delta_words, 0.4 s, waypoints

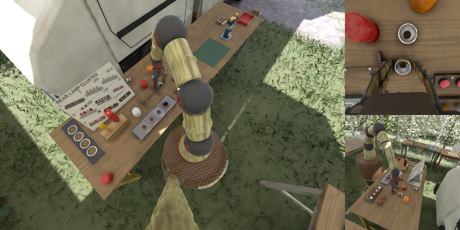R -104 870 662, 0 100 -1, 64 0 77, 67. Base. Camera 895, 0 92 39, 100 0 0

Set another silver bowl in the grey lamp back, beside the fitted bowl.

R right 0 tipaway 0 close 22 B500500500
